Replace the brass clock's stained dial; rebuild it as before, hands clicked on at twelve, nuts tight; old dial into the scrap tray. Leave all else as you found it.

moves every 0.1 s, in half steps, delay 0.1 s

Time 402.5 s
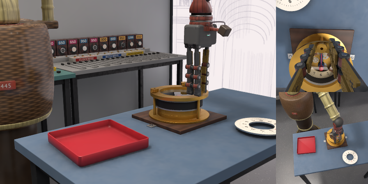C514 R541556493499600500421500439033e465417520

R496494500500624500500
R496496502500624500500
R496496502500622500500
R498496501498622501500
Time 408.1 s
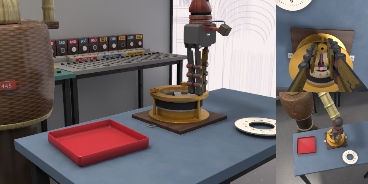C514 R541556493500600500437500423022e464416520

hold
hold
R495492498500502500510
R495494498
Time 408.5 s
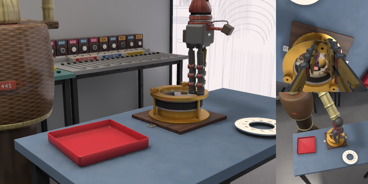C514 R541556493500600500447500415022e464416520

R495496498
hold
hold
R498496501
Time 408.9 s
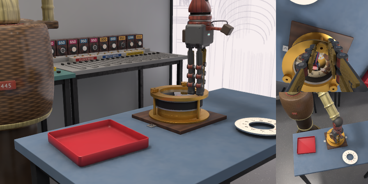C514 R540556493500600500447500415028e464416520

hold
hold
hold
hold
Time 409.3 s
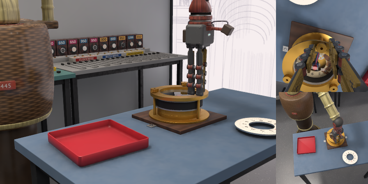C514 R541556493500600500446500416032e465417520

hold
R496496502500548500500
R496496502500598500500
R496496502500622500500
R498496501500624500500
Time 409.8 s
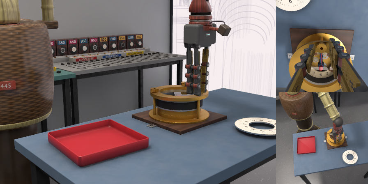C514 R540556493500600500421500439032e465417520

R497496499500622500500
R496496500500622500500
R496496502500622500500
R496494502500622500500
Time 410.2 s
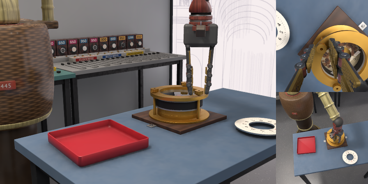C514 R540556493500600500403500524032e465417520

R496494502500622500500
R496496502500624500500
R498496501500624500500
R498496501500622500500
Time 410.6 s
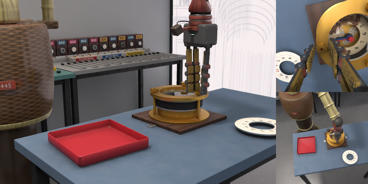C514 R540556493500600500458500591032e465416520

R497496499500622500500
R496496500500622500500
R496496500500622500500
R496496502499622498500
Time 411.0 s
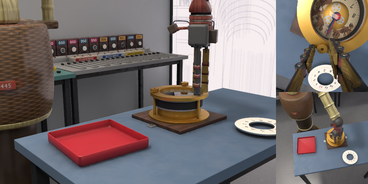C514 R541556493500600500545500589032e465417520

R496496502499624498500
R496494502500624500500
R498494501502622499500
R498496501500622500482
